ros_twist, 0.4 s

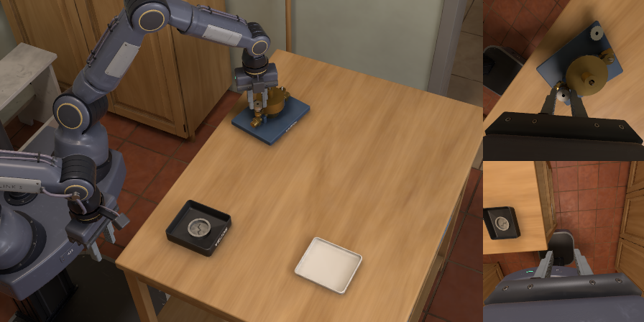R 364 -129 238, 0 0 -100, 0 -100 0, 40. L 395 527 101, 0 0 -100, 81 58 0, 26. Base. Camera 1070 -698 1408, -35 57 -74, 89 46 -6

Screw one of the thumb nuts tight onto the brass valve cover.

right_twist: {linear: {x: 0.000, y: 0.000, z: 0.000}, angular: {x: 0.00, y: 0.00, z: 0.00}}
right_gripper: {position: 0.040}
left_twist: {linear: {x: -0.001, y: 0.000, z: 0.000}, angular: {x: 0.00, y: 0.00, z: -2.23}}
left_gripper: {position: 0.000}
cmd_vel: {linear: {x: 0.000, y: 0.000}, angular: {z: 0.000}}
